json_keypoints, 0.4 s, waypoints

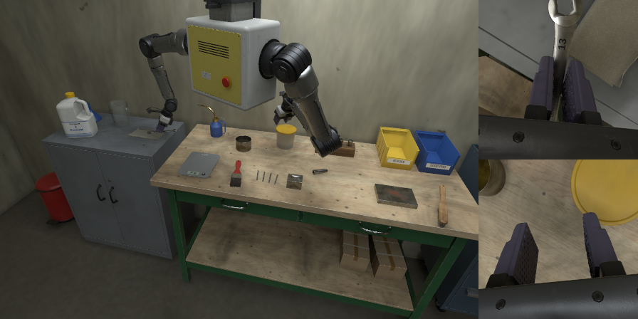R 396 38 202, 19 48 -86, 93 -38 0, 46. L 14 633 80, -41 30 -86, 60 80 -1, 13. Base. Camera -772 -776 869, 60 58 -55, 69 -72 0
{"right": {"points": [373.2, -19.7, 305.1, 365.9, 50.2, 202.3, 427.0, 25.2, 202.3]}, "left": {"points": [63.0, 597.1, 183.1, 24.2, 646.2, 79.4, 4.4, 620.0, 79.6]}, "base": [0.0, 0.0, 0.000]}

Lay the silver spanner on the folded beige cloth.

{"right": {"points": [373.2, -19.4, 304.9, 366.0, 50.3, 202.1, 427.1, 25.4, 202.1]}, "left": {"points": [43.0, 684.1, 161.8, 15.8, 739.0, 58.1, -0.5, 727.4, 58.1]}}
